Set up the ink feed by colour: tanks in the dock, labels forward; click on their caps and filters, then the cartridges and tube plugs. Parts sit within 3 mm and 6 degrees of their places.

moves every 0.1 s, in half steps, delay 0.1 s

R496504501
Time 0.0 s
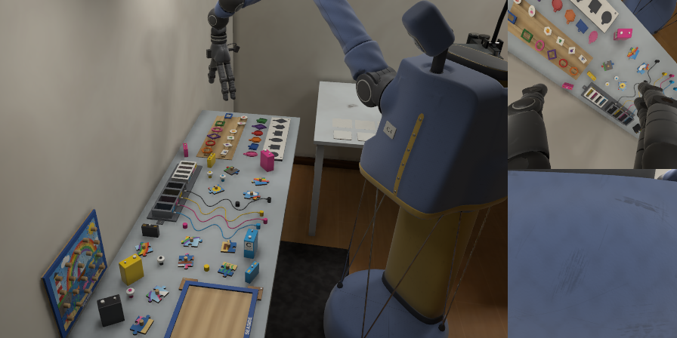C532 R467672675500600500545500411152t500408677i515590678m485590678e551572743

B501502499
B504507495
B508514489
B512521484
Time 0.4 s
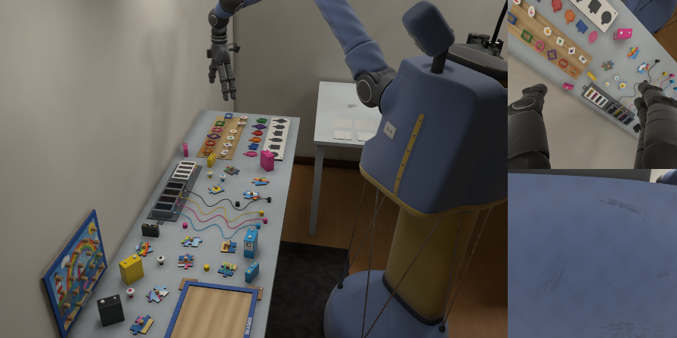C532 R468672675500600500543500410152t500408677i515590678m485590678e553572741

B516527479
B520533475
B524539470
B528545466
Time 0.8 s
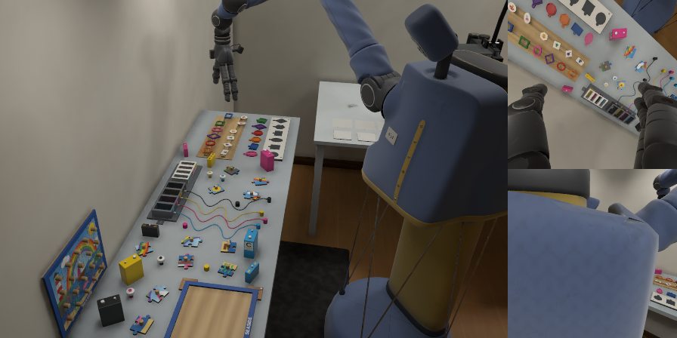C532 R471672673500600500538500408152t500408677i515590678m485590678e558572735

B531550462
B533554459
B535557456
B537559454
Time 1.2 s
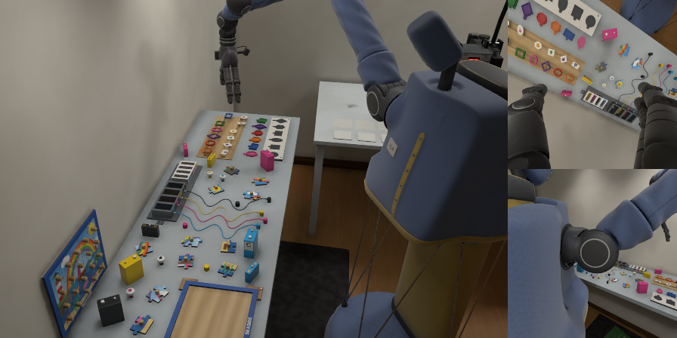C532 R477672668500600500526500403152t500408677i515590678m485590678e573572717

B539561453
B539562452
B539563451
B539562452
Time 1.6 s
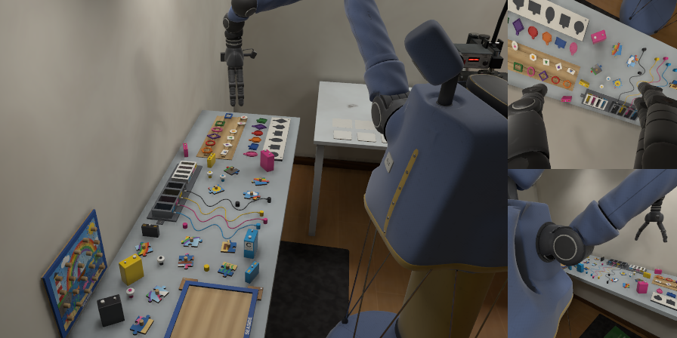C532 R482672663500600500514500401152t500408677i515590678m485590678e582572703

B539561453
B537559455
B535556457
B533553460
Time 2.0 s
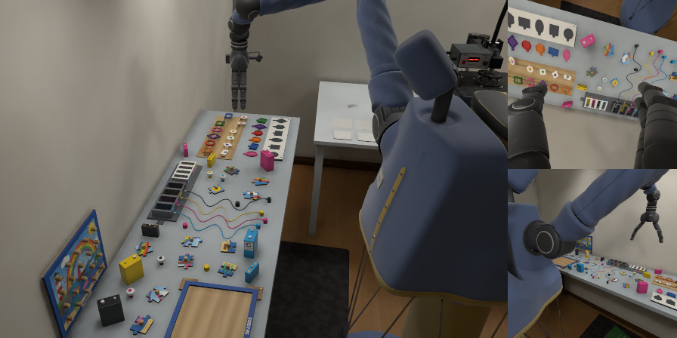C532 R487672657500600500500500400152t500408677i515590678m485590678e592572682

B530549462
B527544466
B523538471
B519532475
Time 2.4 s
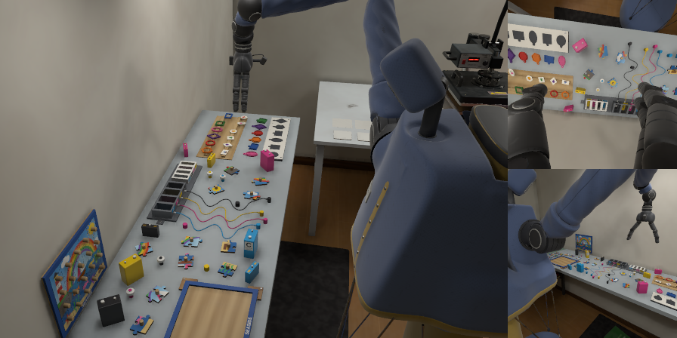C532 R490672650500600500488500401152t500408677i515590678m485590678e598572661

B515526480
B512519485
B508512491
B503506496
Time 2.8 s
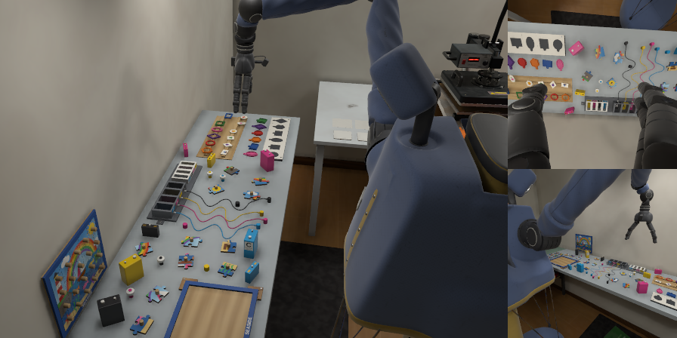C532 R492672648500600500484500401152t500408677i515590678m485590678e600572654

hold
hold
hold
hold
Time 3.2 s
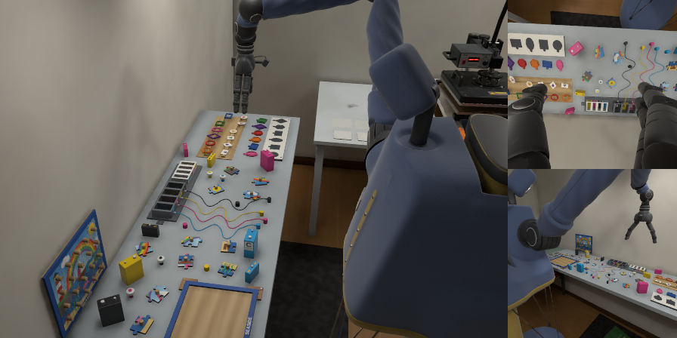C532 R492672648500600500484500401152t500408677i515590678m485590678e600572653

hold
R499500503
R499492503e515490499
R499484503e513478500
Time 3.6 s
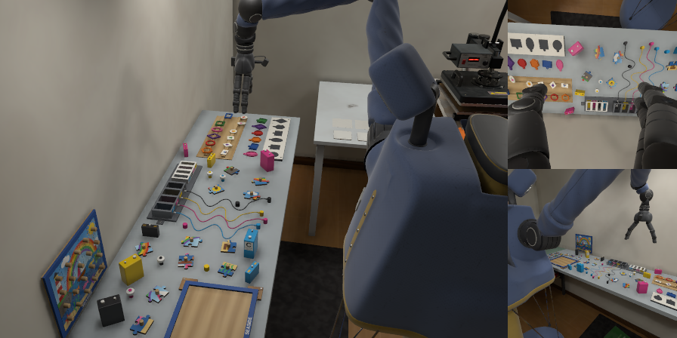C532 R492671648500600500484500401152t500408677i515590678m485590678e600571653

R497476503e513470502
R497468503e513464502
R497460503e515458499
R499454503e516452497
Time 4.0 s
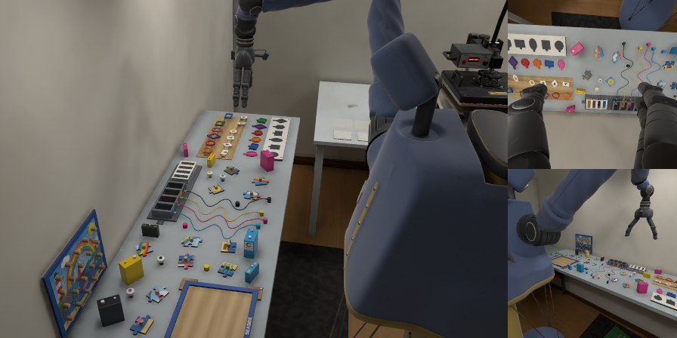C532 R492664648500600500484500401152t500408677i515590678m485590678e600564653

R499450503e515450495
R497452503e514452497
R497460503e515456499
R497464503e515458499
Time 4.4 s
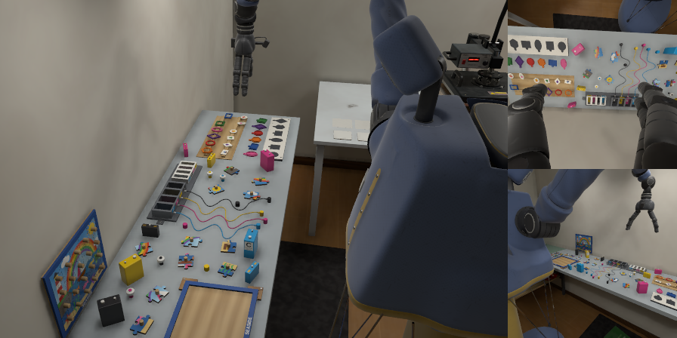C532 R492654648500600500484500401152t500408677i515590678m485590678e600556653

R499464504e515460499
R499462503e515458499
R497464503e515458501
R497460503e513456500
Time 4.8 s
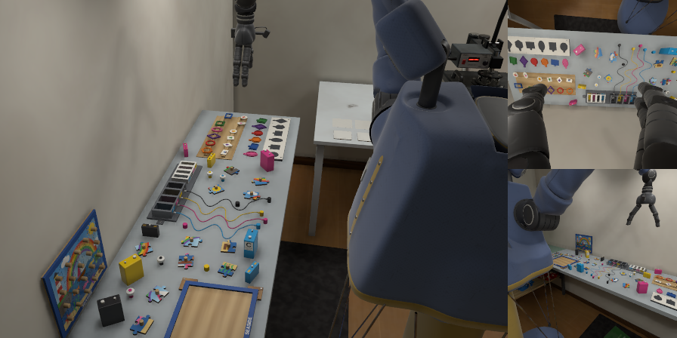C532 R492644648500600500484500401152t500408677i515590678m485590678e600545653

R497462503e515458501
R497460503e515456499
R499462503e515458501
R499460503e515456499
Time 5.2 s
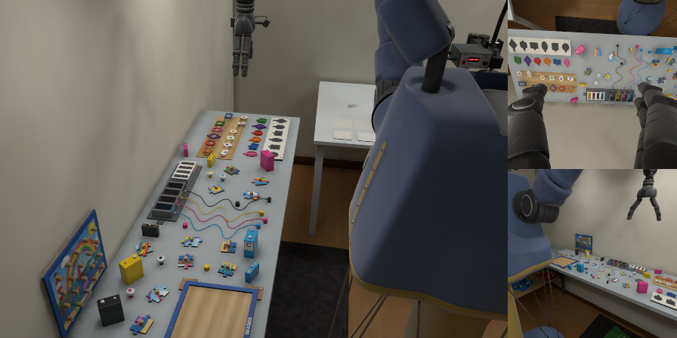C532 R492635648500600500484500401152t500408677i515590678m485590678e600536653

R497462503e515458499
R497462503e515458499
R497462503e515458499
R497462503e515458501
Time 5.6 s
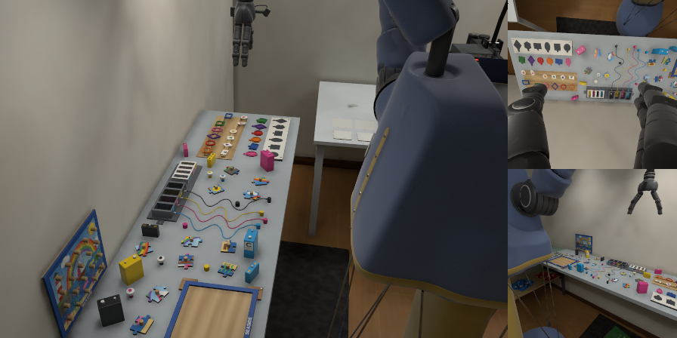C532 R492627648500600500484500401152t500408677i515590678m485590678e599529653

R497462503e515458501
R499462504e517458501
R499462504e516458499
R497462503e515458499
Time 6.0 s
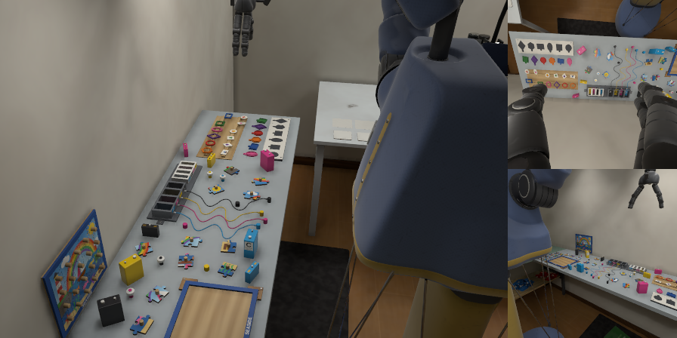C532 R492617648500600500484500401152t500408677i515590678m485590678e600518653

R497460503e515458499
R497460503e515458499
R497464503e517458501
R497462503e515458501
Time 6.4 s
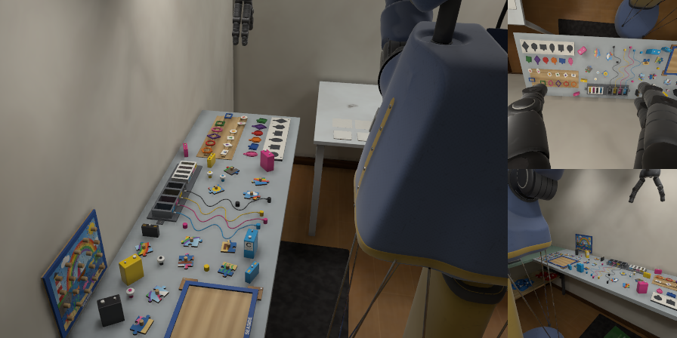C532 R492609648500600500484500401152t500408677i515590678m485590678e599509653

R497462503e515458501
R497464503e515458501
R497472503e516462503
R497480503e516470505
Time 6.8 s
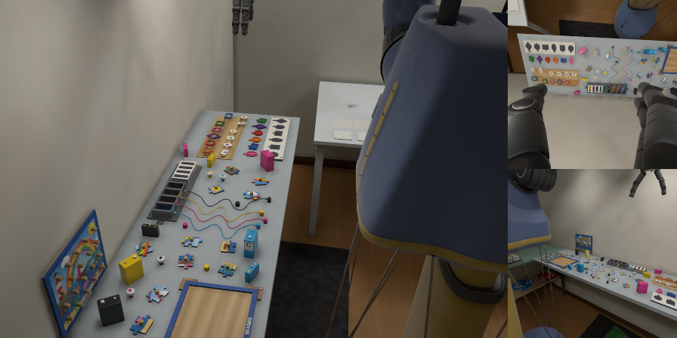C532 R492601648500600500484500401152t500408677i515590678m485590678e599502653

R499488503e516482503
hold
hold
hold
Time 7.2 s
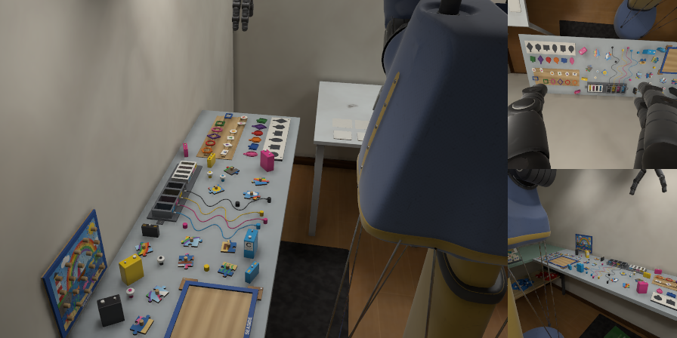C532 R492599648500600500484500401152t500408677i515590678m485590678e599498654

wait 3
R497504505
R498504507
R501504508500502500500
R503506508
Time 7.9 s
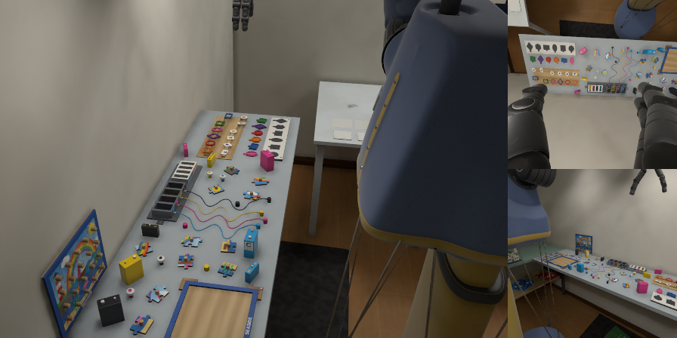C532 R492599648500600500484500401152t500408677i515590678m485590678e600498654

R505508509498502501500
R506510513498504501500
R509512514498504501500
R510512516498504501500e534508505
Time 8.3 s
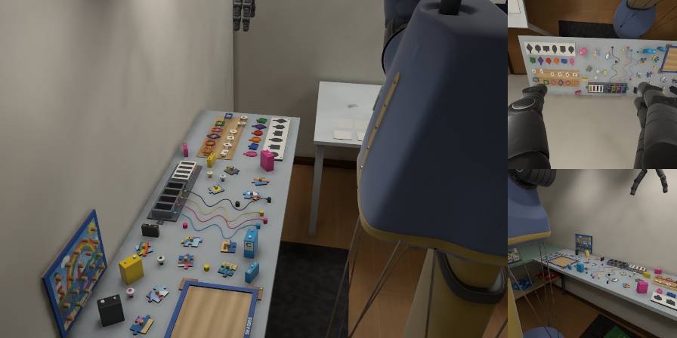C532 R494600650499600499481499402152t500408677i515590678m485590678e602501655

R512512517498506501500e535508505
R514514516498506501500e536512507
R515518518498506501500e537516511
R515520520498508501500e540518512
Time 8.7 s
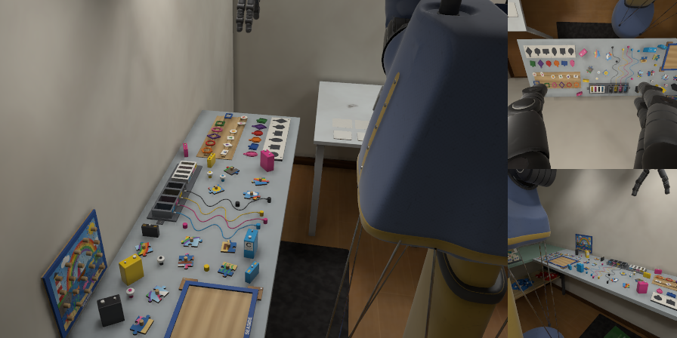C532 R497602652498600498477497403152t500408677i515590678m485590678e606503657

R517522520498508501500e541520514
R519524519498508501500e542522513
R519524519496508501500e544524512
R519528519496508501500e545528514
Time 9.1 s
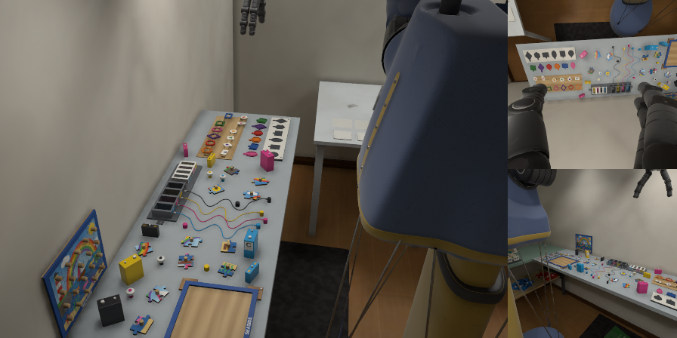C532 R502606656497600496472496404152t500408677i515590678m485590678e612508660

R521530518496508501500e545530514
R521534518496510501500e546532516
R520536516496510501500
R522538514496510499500
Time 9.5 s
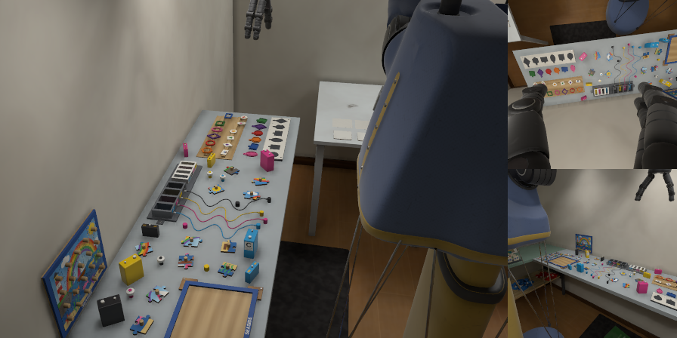C532 R506612659495600493465492407152t500408677i515590678m485590678e618514664

R521540512494508500500
R518542511494508500500
R518546509494510500500
R519548506494510500500
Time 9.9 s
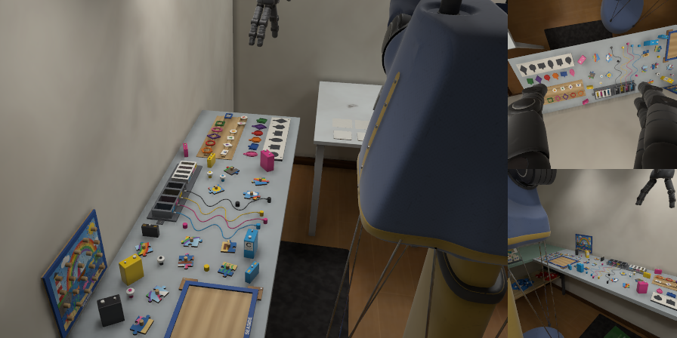C532 R511620661494599489459488409152t500408677i515590678m485590678e623523668

R516550503494508500500
R515550499494508500500e539554516
R511552496492508501500e537558517
R508554493492508501500e535556516
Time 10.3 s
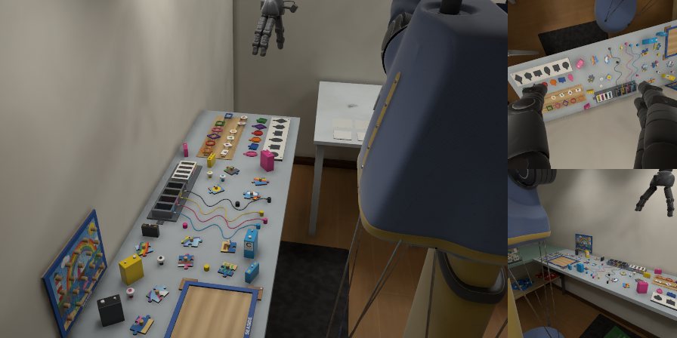C532 R515630661493599485454483413152t500408677i515590678m485590678e628535673

R507556489494508500500e530554515
R505558484493506498500e526554514
R501558483491506499500e519552513
R497558478491506499500e521550512
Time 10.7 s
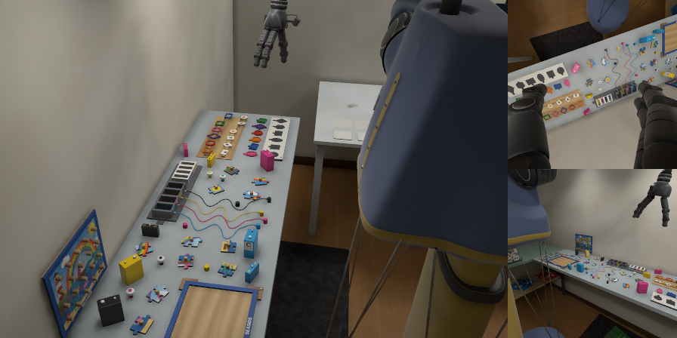C532 R517641657492598480449478417152t500408677i515590678m485590678e630548677

R495556474492504501500e518548509
R494556470494504500500e513546508
R491556467493502498500e508544510
R488556464491502499500e501544508
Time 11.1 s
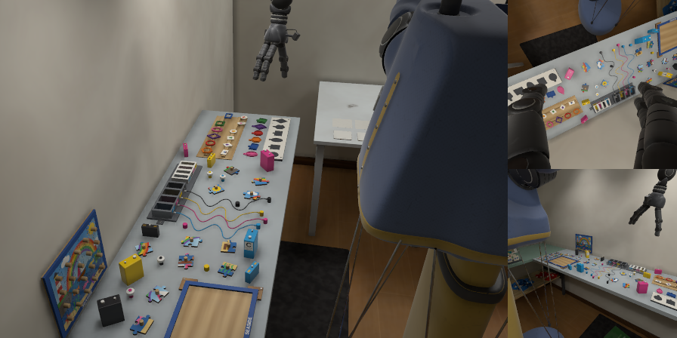C532 R517652651491596475446474420152t500408677i515590678m485590678e630562681

R486554460491502499500e503544508
R485552456493502498500e496542508
R482550453493500498500e490538508
R481548450493498498500e485538507
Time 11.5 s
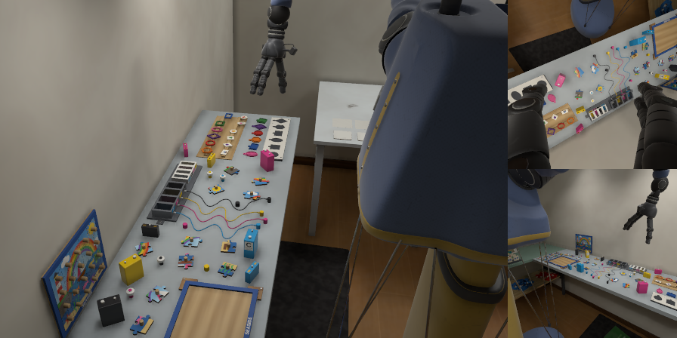C532 R515663641491595469445470422152t500408677i515590678m485590678e626575684

R478546448494498500500e485538505
R478544446496498499500e481536506
R478540446496498499500e479530505
R477538444495496497500
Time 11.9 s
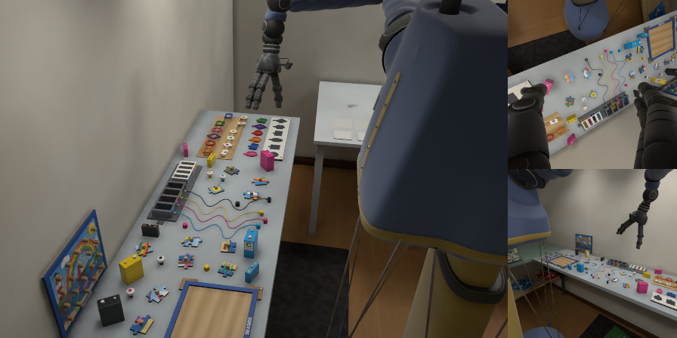C532 R510672630493594465446467423152t500408677i515590678m485590678e618585686

R476534443495496497500
R476532441497496499500
R478530442497494499500
R478526442497494499500
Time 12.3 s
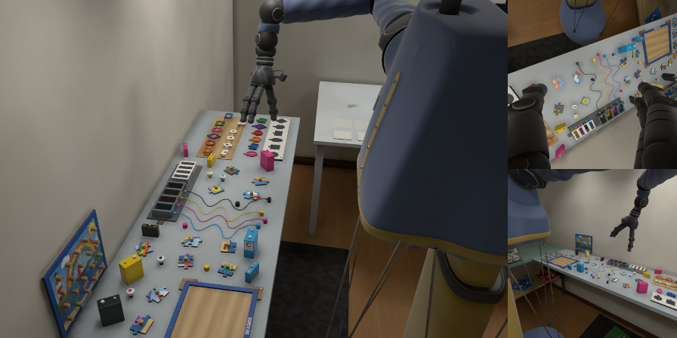C532 R506679617495593463448466422152t500408677i515590678m485590678e608594687

R479524444499494498500
R479522444500494500500e454508501
R479520444500492500500e454492501
R478520440500492500500e445490500
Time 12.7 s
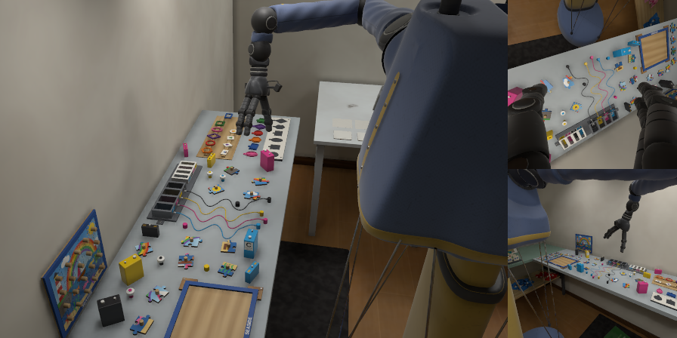C532 R502682606497593463451466420152t500408677i515590678m485590678e598599687

R479522431502490499500e432496498
R477516434504490499500e431500496
R479514439504492499500e435498495
R485512450504492501500e441496493
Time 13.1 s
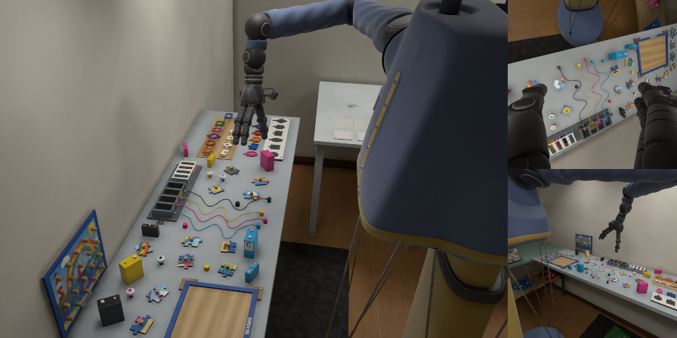C532 R499686593500593464455468416152t500408677i515590678m485590678e583600686

R488510460504492501500e447492493
R491508461504492501500e449492492
R490506465506494500500e446488491
R491506467506494500500e448484490
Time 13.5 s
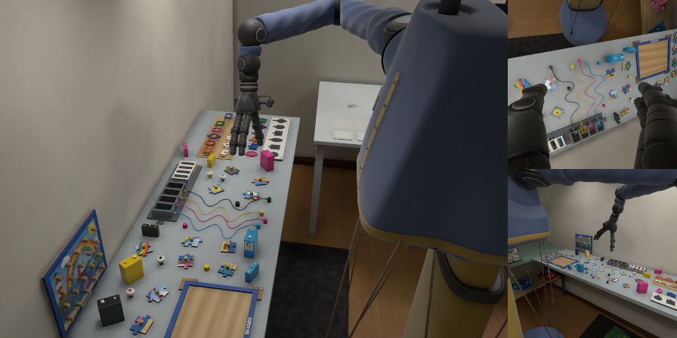C532 R497687585502594467459471413152t500408677i515590678m485590678e574599684

R490506472506494500500e450482490
R491504473507492502500e452480489
R494504477507492502500e454480488
R495502480509494501500e451476487
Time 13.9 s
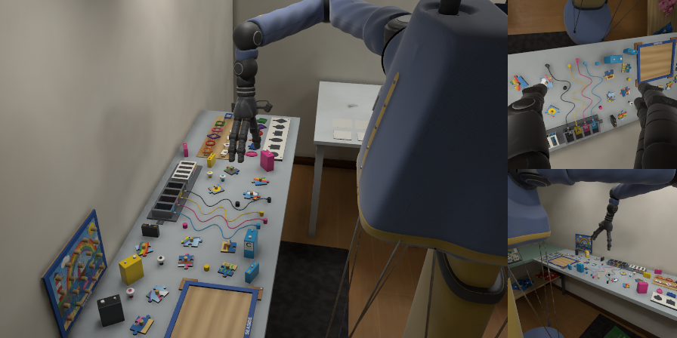C532 R495688577503596473465476410152t500408677i515590678m485590678e561595681

R494502483509494501500e453472486
R495502485508494499500e458472487
R496500489506496500500e459472486
R497500492509496501500e462470488
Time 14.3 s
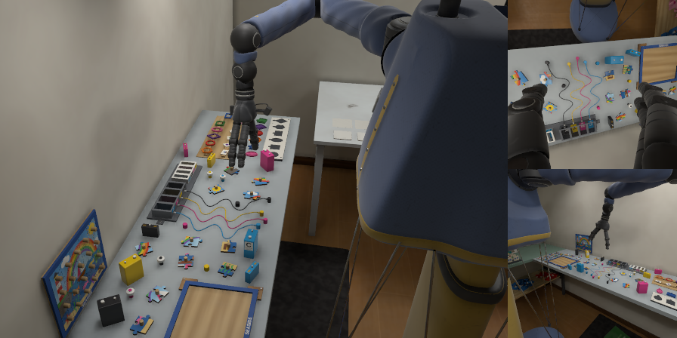C532 R495688573504598479469481407152t500408677i515590678m485590678e552590678

R496500493509496501500e459466484
R496506495509496501500e464474487
R495502497507496502500e470472487
R497500499507496502500e469468483
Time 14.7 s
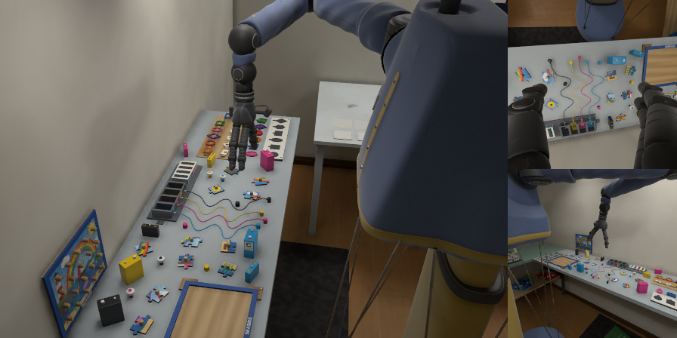C532 R494688572503599485471487405152t500408677i515590678m485590678e545584676

R497498499507496502500
R498500501509496501500e470474487
Re471470484
R497500503506498500500e473468484
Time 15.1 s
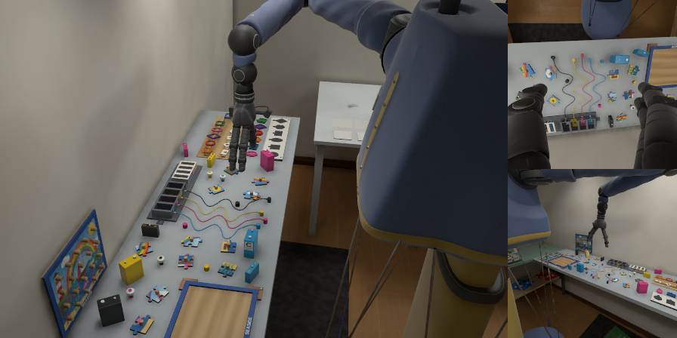C532 R494687571502600491474492404152t500408677i515590678m485590678e539579673

R497500505507498502500e476470485
R495498504507498502500
R497500505504498501500e480478484
R497500505504498501500e480476486
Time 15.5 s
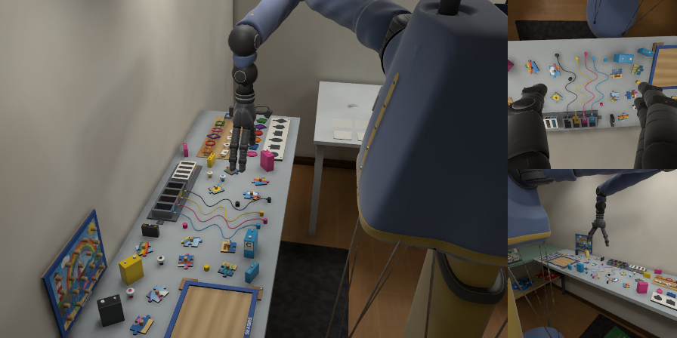C532 R494686571501600496475496403152t500408677i515590678m485590678e536574671

R497500505504498501500e484478491
R497502505504498501500e484482491
R497502505e489484491
R497500505503500501500e488486489
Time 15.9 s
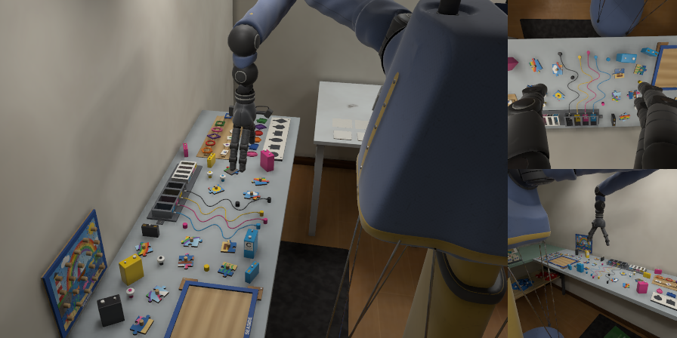C532 R494686572500600499477499403152t500408677i515590678m485590678e533571669

Re491488492
hold
hold
hold
